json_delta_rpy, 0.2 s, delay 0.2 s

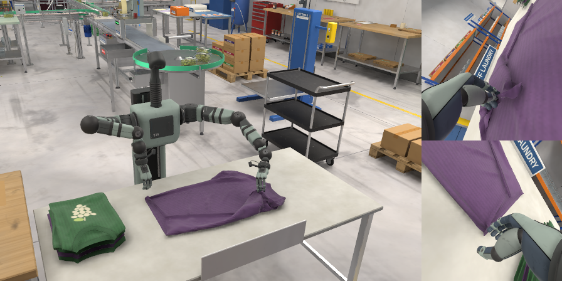R 389 -201 876, -31 -2 -95, 95 3 -31, 34, tips 13 16 104, 17 62 105, 3 63 105, -10 63 103. L 676 314 852, 35 -18 -92, -62 70 -37, 0, tips 11 -44 103, 19 -47 107, 4 -31 101, -11 -38 102. Base. Camera 1994 -744 1925, -78 45 -43, 49 87 2

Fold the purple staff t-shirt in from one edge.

{"right": {"grip": 0.43}, "left": {"position": {"x": -3.8, "y": 7.1, "z": 4.8}, "rotation": {"roll": 0.0, "pitch": 0.0, "yaw": -0.8}}}
